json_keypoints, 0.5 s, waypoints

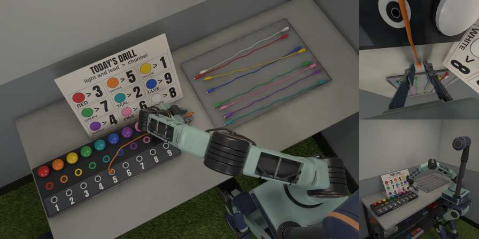R 477 217 31, 13 -58 -81, 98 22 0, 29. Base. Camera 91 437 1178, 31 -15 -94, -45 -89 -1
{"arm": {"points": [462.1, 286.7, 127.2, 453.5, 211.8, 30.7, 501.2, 222.6, 30.4]}, "base": [0.0, 0.0, 0.000]}

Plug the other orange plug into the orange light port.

{"arm": {"points": [461.8, 286.4, 125.1, 463.0, 213.8, 28.5, 491.3, 220.2, 28.4]}}
